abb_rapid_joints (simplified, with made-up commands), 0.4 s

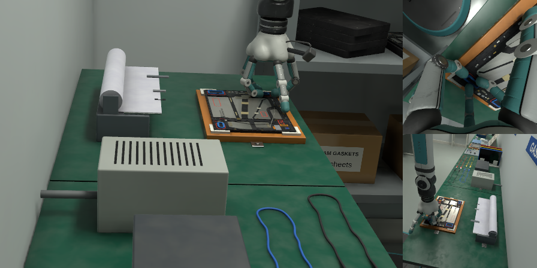R joints -9 60 120 2 0 7, 421 60 18, 0 0 -100, 100 0 0, 24, tips 0 -18 130, 112 -36 130, 13 14 131, -14 16 131, -110 -36 130. Torso joints 866. Base. Camera 503 1506 488, 4 -93 -37, -100 -6 6
MoveAbsJ [-9.3,60.3,119.9,1.8,-0.4,7.4], v10, fine, tool0;
g_MoveTo 23.6;
Set_thumb [0.0,-18.3,130.2];
Set_index [112.0,-36.2,129.5];
Set_middle [13.0,14.5,130.8];
Set_ring [-14.0,16.5,131.2];
Set_little [-110.3,-35.7,130.2];
Set_torso [866.1];
Set_base [0.0,0.0,0.0];

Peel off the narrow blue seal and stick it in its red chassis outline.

MoveAbsJ [-9.3,60.4,119.8,1.9,-0.3,7.2], v10, fine, tool0;
g_MoveTo 27.1;
Set_thumb [0.0,-20.4,130.3];
Set_index [111.3,-35.9,130.0];
Set_middle [14.1,15.4,130.8];
Set_ring [-15.0,18.4,131.2];
Set_little [-110.3,-36.5,130.2];
